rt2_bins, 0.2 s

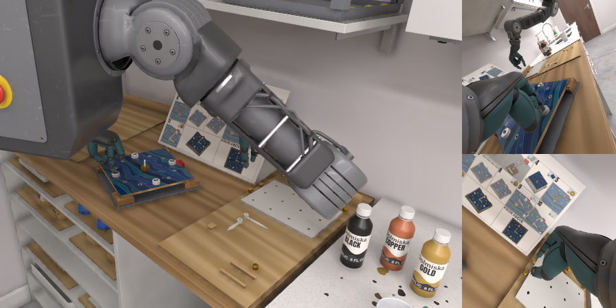R 478 -322 1013, 0 0 -100, 95 -32 0, 13, tips 15 27 124, 15 67 125, 6 44 74, -10 40 66. L 415 59 956, 1 -34 -94, 0 94 -34, 0, tips 21 -44 80, 18 -45 123, 7 -44 74, -10 -40 66. Base. Camera -503 -438 1522, 88 15 -45, 20 -98 6

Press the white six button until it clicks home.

0 123 120 105 127 129 104 217 128 128 128 128 128 128 128 128 128 128 128 128 128 128 128 128 128 128 255 128 128 128 128 128 128 128 128 128 128 128 128 128 128 128
